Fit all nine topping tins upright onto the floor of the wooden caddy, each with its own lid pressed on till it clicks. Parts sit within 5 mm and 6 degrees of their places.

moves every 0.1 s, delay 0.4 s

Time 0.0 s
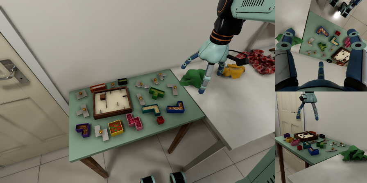C550 R564586346500600500402500478142t500418647i571541647m429541647e549507262

hold
B502502500
B508509500
B516517500
B523524500
B527529500
B529530501
B528529501
B524525500
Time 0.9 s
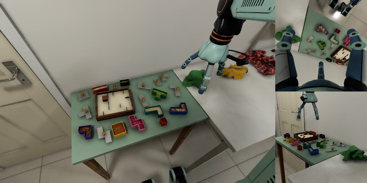C549 R564586346500600501402500478142t500418647i571541647m429541647e550507261

B518519500
B510511500
hold
hold
hold
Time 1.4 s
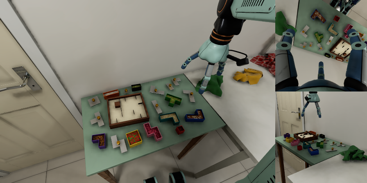C550 R564586346501600500402501478142t500418647i571541647m429541647e551507260

hold
hold
hold
hold
R501500501t500509500i492495500m508495500
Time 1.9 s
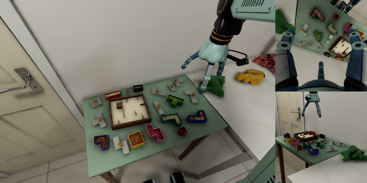C550 R564586346500600501402500478142t500418647i571541647m429541647e549507262

R501501502500501500500t500512500i490494500m510494500
R503504505500502500500t500511500i490495500m510495500
R506508508500503500500t500508499i491495499m509495499
R508514510500504500500t500506500i491495500m509495500
R509519511500505500500t500505500i491494500m509494500
R509522512500506500500t500506500i490494500m510494500
R509522512500505500500t500507500i490494500m510494500
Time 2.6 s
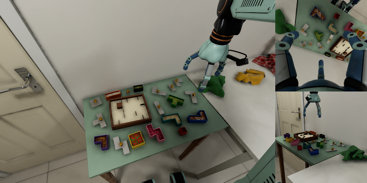C550 R565587347500600500402500480125t500429647i561535647m439535647e549508263

R509522512500505500500t500508500i490495500m510495500
R509523512500505500500t500508500i490494500m510494500
R509523512501505500500t500508500i490494500m510494500
R509522512501505500500t500508500i490494500m510494500
R509522511500505500500t500509500i489494500m511494500
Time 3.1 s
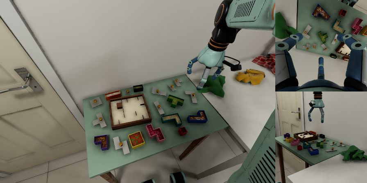C550 R570597353500600500401500489097t500439647i547527647m453527647e551510272

R509523512500506499500t500511500i489494500m511494500
R509522512500506499500t500512500i489494500m511494500
R509522512501505500500t500512500i489494500m511494500
R509522512501505500500t500512500i495497500m505497500
R509522512500505500500t500513500i495497500m505497500
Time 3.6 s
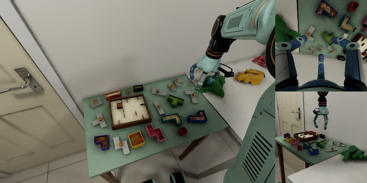C550 R575610360500600500400500498067t500451647i533519647m467519647e555515282

R509522512500505500500t500512500
R509523512500505500500t500507497i489493495m511493495
R509523512501505500500t500504500i499499500m501499500
R509522512501505500500
R509522511500505499500i504503502m496503502
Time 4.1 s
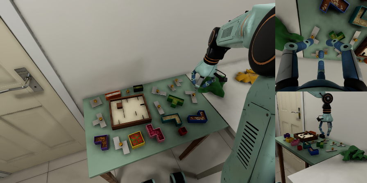C550 R580623367500600499400500509034t500472647i520512647m480512647e559523293

R508522510500505499500
R506521508
R504518505501502500500
R502512502
R500506501
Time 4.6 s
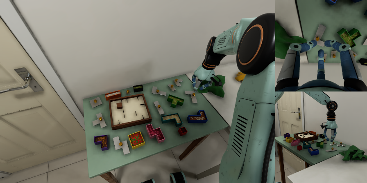C550 R585634373500600499402500518026t500478647i518510647m482510647e562529301

R500502500500500500500
hold
hold
hold
hold
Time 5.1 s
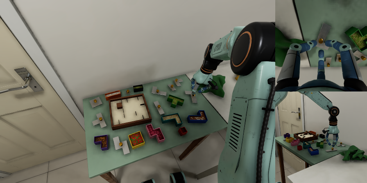C550 R587642376500600500402500522027t500478647i518511647m482511647e564534305

R500505500
R501510500
R501513500
R501514500
R500512500
R500508500
R500504500
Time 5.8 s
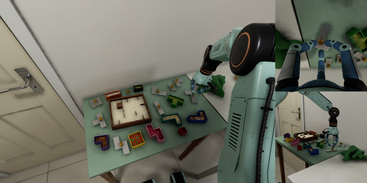C550 R587645376500600500402500522027t500478647i518511647m482511647e564535306

hold
hold
hold
Rt500506500i495497500m505497500
R500501501
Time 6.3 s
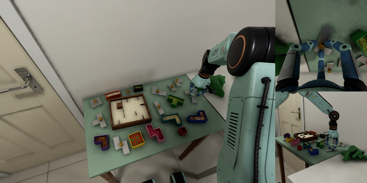C550 R587650376500600500402500522027t500478647i518511647m482511647e565537308

Rt500506500
R499502500t500506500i495497500m505497500
Rt500506500i495497500m505497500
Rt500504500i495497500m505497500
R500497499500501500500t500507496i492495495m508495495
R500492497500503500500t500518489i478487484m522487484
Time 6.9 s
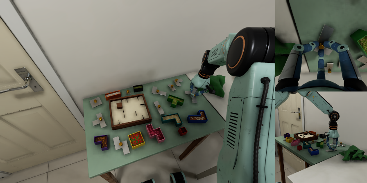C550 R587650376500600500402500522016t500484647i514508647m486508647e565537308

R499481490500510500500t500528480i467480469m533480469
R498472482500519500500t500530479i465479467m535479467
R497474472500529500500
R496483465500536500500
R495492462499539500500
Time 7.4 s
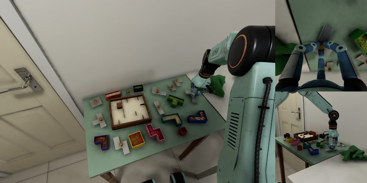C550 R587648374500600500403500526009t500488647i511507647m489507647e564536307

R494497462499540500500
R495500462499540501500
R495500461500540501500
R495500462499539500500
R495500465499536500500
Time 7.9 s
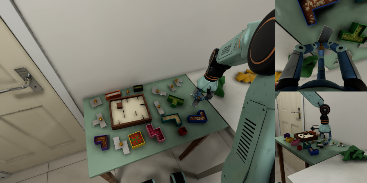C550 R585638357500600501436500577008t500488646i510507646m490507646e561523294

R497501473499528500500
R498502481499520500500
R499503491500511500500
R499503497
R500502500499500500500
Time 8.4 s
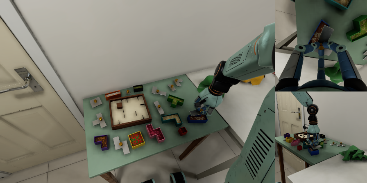C550 R582639337500600501502499600008t500488646i510507646m490507646e557515281

R500501500
hold
hold
hold
R501502500501500500500
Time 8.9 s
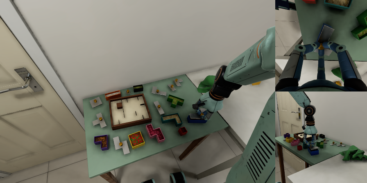C550 R581640334500600500516500599008t500488646i510507646m490507646e557514279

R501504500
R501505500
R501506500
R500506500
R500506500
R500506500
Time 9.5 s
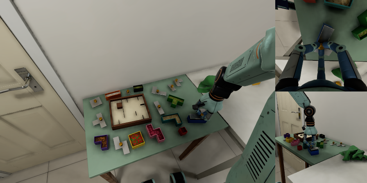C550 R581641334500600501516499599008t500488646i510507646m490507646e557514280

R500506500
R500507500
R500509500
hold
hold
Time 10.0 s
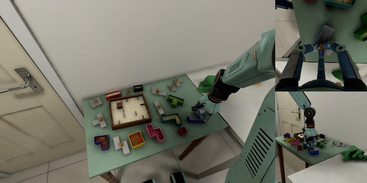C550 R582644334500600501516499599008t500488646i510507646m490507646e558515282

R500504500
R499498500
R495486501500502500500
R489473502500505500500
R475468504500510500500
R459470507500515500500
R448481510500520500500
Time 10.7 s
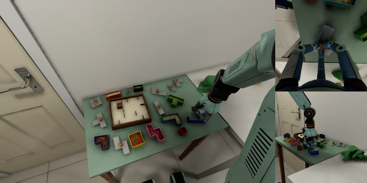C550 R582644334500600501516499599008t500488646i510507646m490507646e558515282

R441491512500523500500
R438497512500524501500
R439499511500524501500
R439500512500524501500
R438500512500524501500
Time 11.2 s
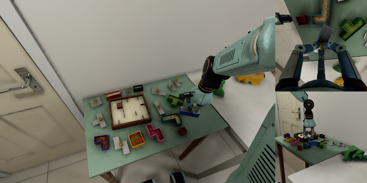C550 R565630337501600501538499593008t500488646i510507646m490507646e551511272

R438500512500524501500
R437500512501524501500
R436500512501525501500
R438501512501524501500
R440501511500523501500
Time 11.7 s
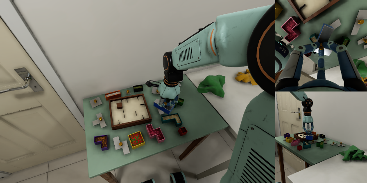C550 R531629343502600501575498566008t500488646i510507646m490507646e544513276

R443501511500522501500
R456501509501517501500
R472503505501511501500
R486503502500506501500
R495503501500502501500
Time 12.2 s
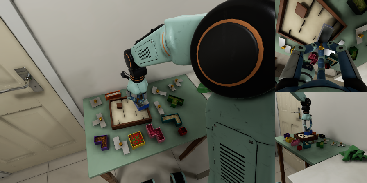C550 R497629350502600501596498527008t500488646i510507646m490507646e531520285

R499502501
hold
hold
hold
hold
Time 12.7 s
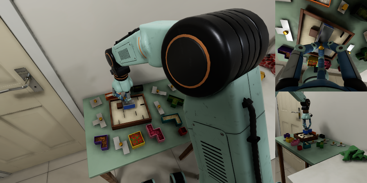C550 R483630353501600501600499508008t500488646i510507646m490507646e525524289

R500501499500500501500
R501503497
R501508498500500501500
R500512500
R500512500
R500510500
R500508500
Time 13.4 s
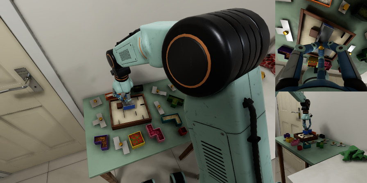C550 R483631352500600501600500508008t500488646i510507646m490507646e525524289

R500506500
R500504500
hold
hold
Rt500516491i480488487m519488487
